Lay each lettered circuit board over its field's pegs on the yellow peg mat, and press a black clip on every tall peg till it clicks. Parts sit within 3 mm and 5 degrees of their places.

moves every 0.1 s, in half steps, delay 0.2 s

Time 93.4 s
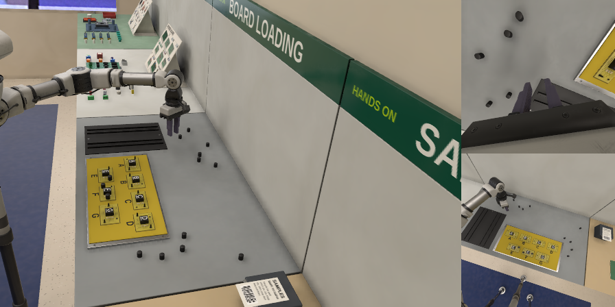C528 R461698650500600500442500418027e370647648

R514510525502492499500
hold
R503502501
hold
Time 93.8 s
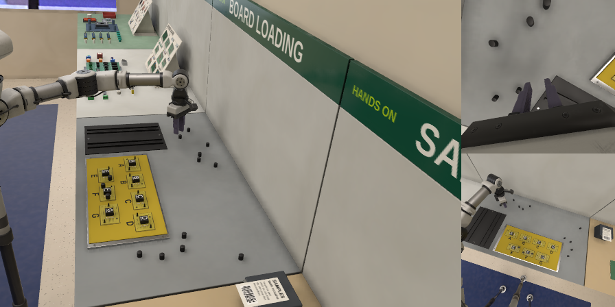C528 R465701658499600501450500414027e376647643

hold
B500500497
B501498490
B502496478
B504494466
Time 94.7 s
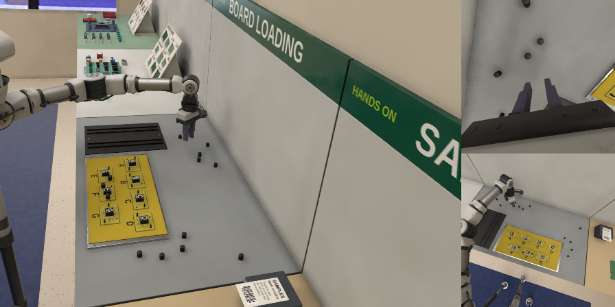C528 R479701642500600501442501419027e389647634

B507487424
B508486422
B508485420
B508485420
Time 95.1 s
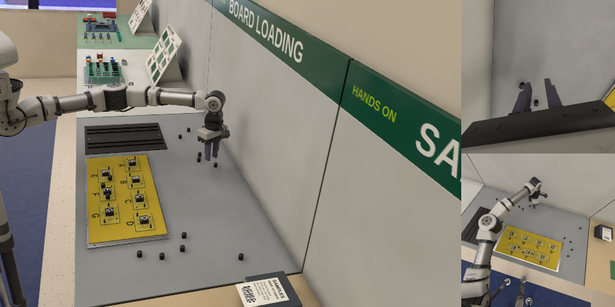C528 R504701602500600501428501431027e415647611

B507486423
B507488428
B506489434
R498500501 B506490442
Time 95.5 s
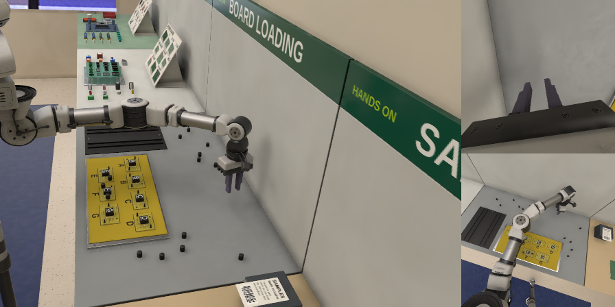C528 R523701550500600501414501449027e438647580

B505491451
B504493461
B503495473
B502498486
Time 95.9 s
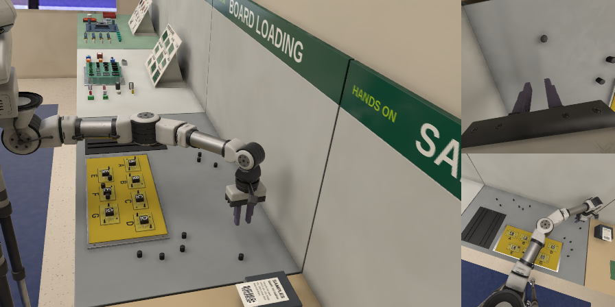C528 R529701509500600501407501464027e450647553

hold
hold
hold
hold
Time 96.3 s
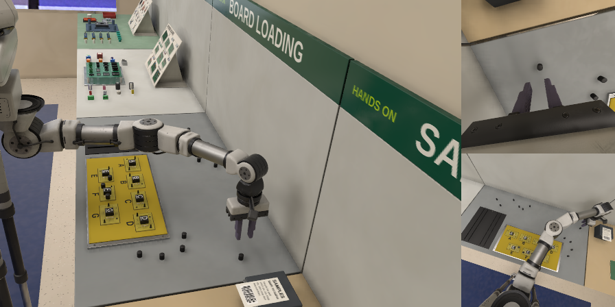C528 R529701497500600501405501469027e453647545

hold
hold
hold
R499510485
R498524473500502500500
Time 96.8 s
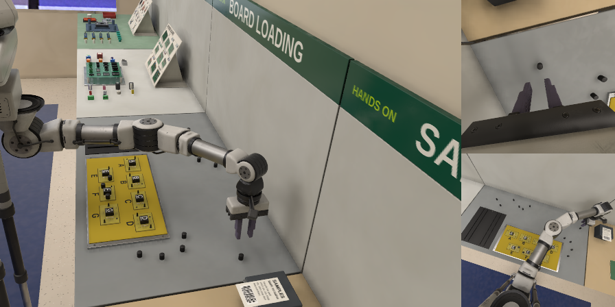C528 R529701497500600501405501469027e453647545

R497546469
R498562477500502500500
R499558487
R501544497
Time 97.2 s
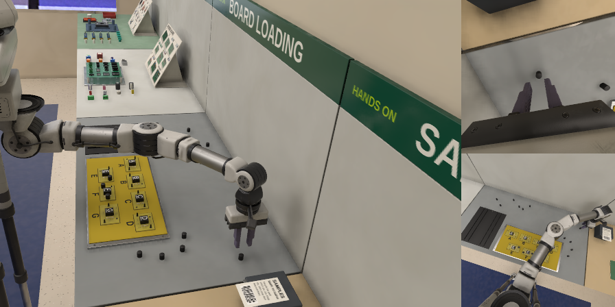C528 R529707492500600501405500470027e453650542

R500526500
R498518501
hold
R500504500
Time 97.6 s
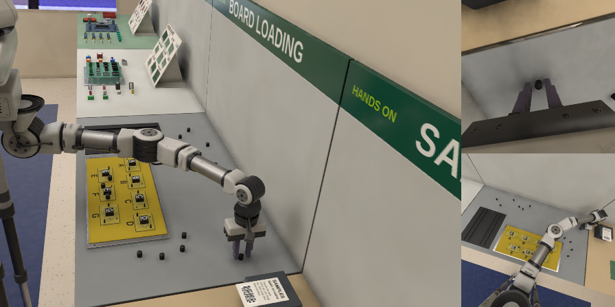C528 R529715491500600501404501471027e453654541

hold
hold
R500500500500500500473
hold
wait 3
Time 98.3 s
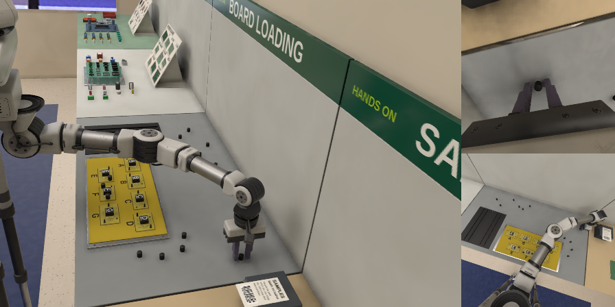C528 R529716491500600501404501471027e453655541

hold
R500490500
R500474500
R487458505
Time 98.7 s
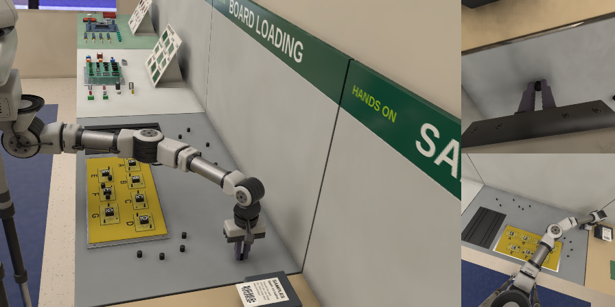C528 R529716491500600501404501471014e453655541

R464450514
R437452526
R414462533
R398474537
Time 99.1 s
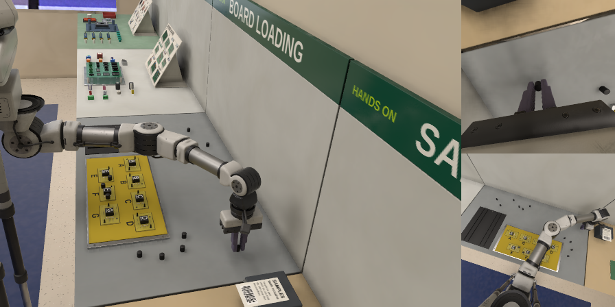C528 R524708493501600501404501471014e453652546

R395482538
R393488539
R393492539
R393494539
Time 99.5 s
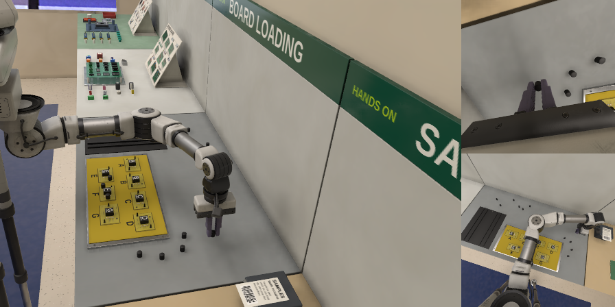C528 R504702500501600501404502471014e448649568

R393496539
R393500539e453510573
R393504539499502503500e451512568
R400508536e453514561
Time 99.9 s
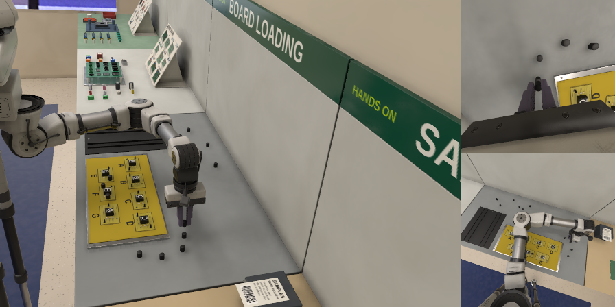C528 R482701508501600500404501471014e439648585

R414510533
R434512523
R454516515
R473512508
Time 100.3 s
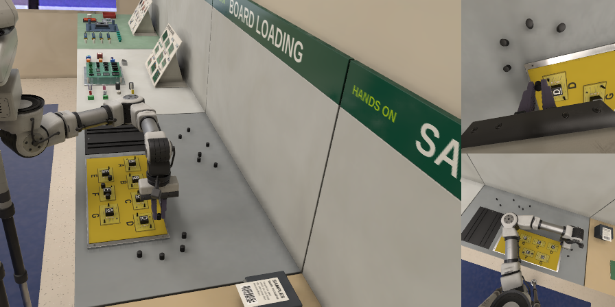C528 R463703515501600500404501472014e429651598

R489506504501500502500
hold
hold
hold
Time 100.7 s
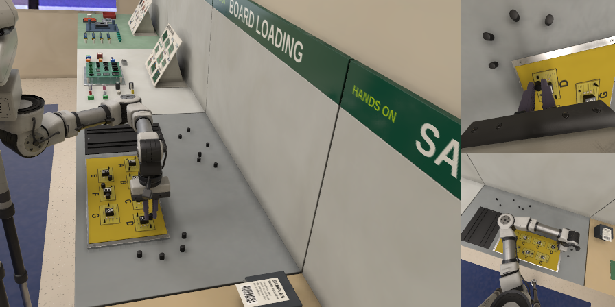C528 R458705517500600500404500471014e426652601

hold
R502516499
R502530499
R502536499
R500532500
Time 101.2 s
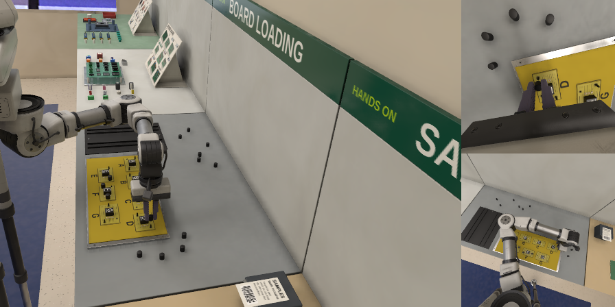C528 R458707517500600500404500471014e426652601

R500528500
R500526500
R500518500
R500512500
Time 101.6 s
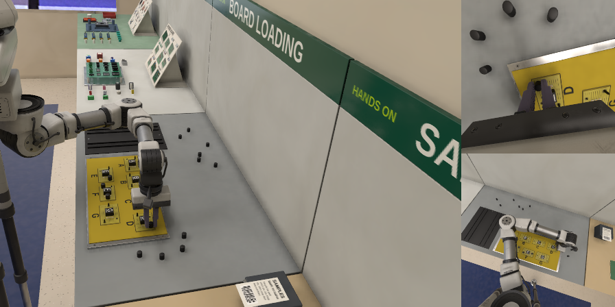C528 R458713517500600500404500472014e426656601

R500504500
R500496500
R500494500
hold
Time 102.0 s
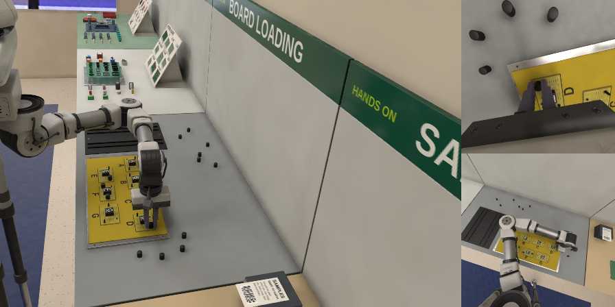C528 R458713516500600500404500472014e426656601

hold
R500494500500500500514
hold
hold
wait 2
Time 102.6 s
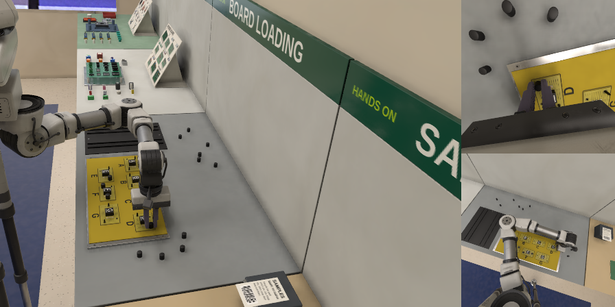C528 R458713517500600500404500472014e426656601

hold
R500492500
R500474500
R500464517
